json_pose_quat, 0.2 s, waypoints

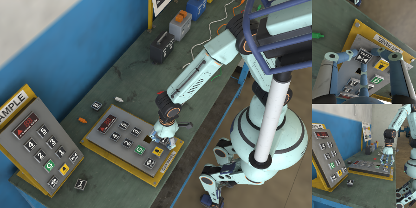R 267 331 53, 0 0 -100, 0 100 0, 39, tips 0 -26 145, 24 14 146, -24 13 146. Base. Camera -20 957 1263, 27 -51 -81, -87 -50 2
{"arm": {"position": [0.267, 0.331, 0.053], "rotation": [0.002, 0.002, 1.000, -0.001], "gripper": 0.039, "thumb": [0.000, -0.026, 0.145], "index": [0.024, 0.014, 0.146], "middle": [-0.024, 0.013, 0.146]}, "base": [0.000, 0.000, 0.000]}

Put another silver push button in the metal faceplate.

{"arm": {"gripper": 0.038, "thumb": [0.000, -0.027, 0.145], "index": [0.025, 0.015, 0.146], "middle": [-0.025, 0.014, 0.146]}}
